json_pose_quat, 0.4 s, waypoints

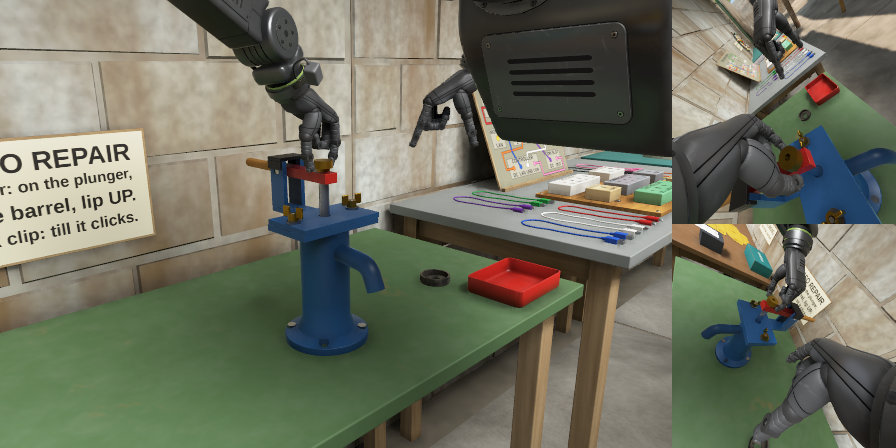R 431 -154 312, 0 0 -100, 65 76 0, 60, tips 12 -10 103, 13 88 104, 5 36 62, -8 34 55, -18 33 50. L 480 55 292, 1 1 -100, -33 94 1, 22, tips 13 -15 104, 12 -64 105, 6 -36 61, -8 -34 52, -18 -33 48. Base. Camera -193 462 414, 81 -52 -27, -55 -84 -2
{"right": {"position": [0.431, -0.154, 0.312], "rotation": [0.001, -0.345, -0.939, -0.001], "gripper": 0.060, "thumb": [0.012, -0.010, 0.103], "index": [0.013, 0.088, 0.104], "middle": [0.005, 0.036, 0.062], "ring": [-0.008, 0.034, 0.055], "little": [-0.018, 0.033, 0.050]}, "left": {"position": [0.480, 0.055, 0.292], "rotation": [0.004, -0.167, 0.986, 0.005], "gripper": 0.022, "thumb": [0.013, -0.015, 0.104], "index": [0.012, -0.064, 0.105], "middle": [0.006, -0.036, 0.061], "ring": [-0.008, -0.034, 0.052], "little": [-0.018, -0.033, 0.048]}, "base": [0.000, 0.000, 0.000]}

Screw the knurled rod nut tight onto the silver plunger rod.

{"right": {"thumb": [0.012, -0.011, 0.104], "index": [0.013, 0.089, 0.104], "middle": [0.006, 0.037, 0.063], "little": [-0.018, 0.033, 0.049]}, "left": {"position": [0.478, 0.054, 0.293], "rotation": [0.002, -0.502, 0.865, 0.002], "gripper": 0.023, "middle": [0.006, -0.036, 0.062], "ring": [-0.008, -0.034, 0.054], "little": [-0.017, -0.033, 0.049]}}
